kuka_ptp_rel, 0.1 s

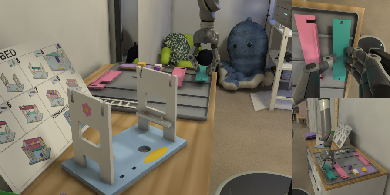R joints 13 51 -27 125 64 25 75, 378 -255 62, 0 0 -100, -100 4 0, 25, tips 0 -26 176, 30 23 178, 0 23 178, -30 23 178. Torso joints 836. Base. Camera 415 998 429, 16 -91 -39, -98 -18 1

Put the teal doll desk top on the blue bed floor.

PTP_REL {A1 -2.25, A2 -0.90, A3 0.08, A4 0.37, A5 -1.89, A6 0.34, A7 0.00}
GRIP(9.9)
